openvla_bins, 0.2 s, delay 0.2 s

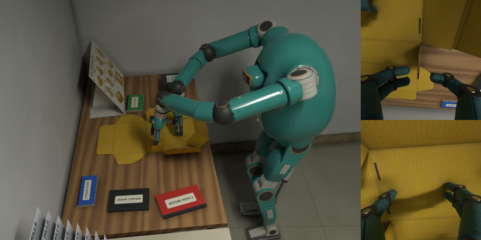R -11 33 1926, 2 79 61, 7 61 -79, 100, tips 0 -59 146, 12 58 147, -12 58 147. L -119 89 1740, -21 76 62, 7 64 -76, 35, tips 0 25 130, 12 -27 131, -12 -27 131. Base. Camera 1238, -3 -78 -62

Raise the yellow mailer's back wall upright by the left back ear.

128 128 128 128 128 128 173 128 128 128 128 128 128 128 128 128 128 135 136 128 128 128 48 128 127 128 128 132 128 128 132 128 128 128 128
